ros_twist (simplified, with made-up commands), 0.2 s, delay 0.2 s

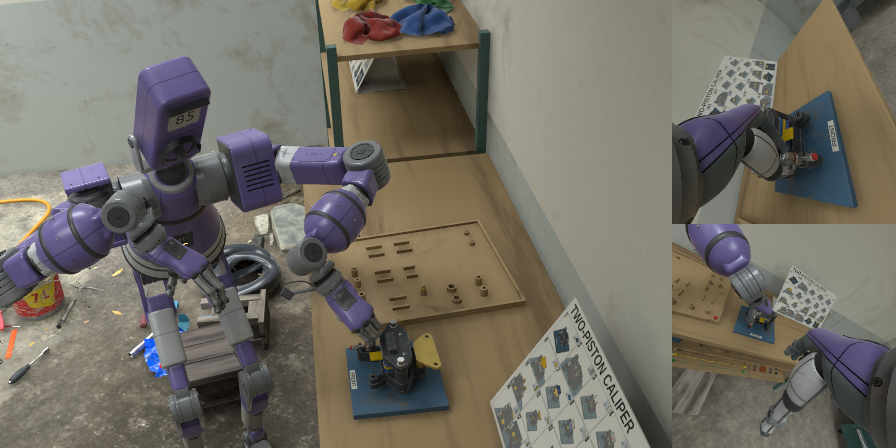R 482 -55 1089, 0 1 -100, 67 74 1, 96, tips 15 -12 123, 21 106 124, 4 106 125, -13 107 122. L 575 264 913, -3 41 -91, -99 -15 -4, 5, tips 16 -31 124, 16 -60 125, 7 -44 73, -10 -40 65. Base. Camera 1690 -211 2014, -78 30 -55, 40 91 -7

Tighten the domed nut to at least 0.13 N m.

right_twist: {linear: {x: 0.000, y: 0.000, z: 0.000}, angular: {x: 0.00, y: 0.00, z: 0.00}}
right_gripper: {position: 0.096}
right_thumb: {thumb_x: 0.000, thumb_y: 0.000, thumb_z: 0.000}
right_index: {index_x: 0.000, index_y: 0.000, index_z: 0.000}
right_middle: {middle_x: 0.000, middle_y: 0.000, middle_z: 0.000}
right_ring: {ring_x: 0.000, ring_y: 0.000, ring_z: 0.000}
left_twist: {linear: {x: -0.004, y: -0.001, z: -0.002}, angular: {x: -0.01, y: 0.01, z: -1.51}}
left_gripper: {position: 0.000}
left_thumb: {thumb_x: 0.000, thumb_y: 0.000, thumb_z: 0.000}
left_index: {index_x: 0.005, index_y: 0.006, index_z: -0.002}
left_middle: {middle_x: 0.000, middle_y: 0.000, middle_z: -0.006}
left_ring: {ring_x: 0.000, ring_y: 0.000, ring_z: -0.006}
cmd_vel: {linear: {x: 0.000, y: 0.000}, angular: {z: 0.00}}
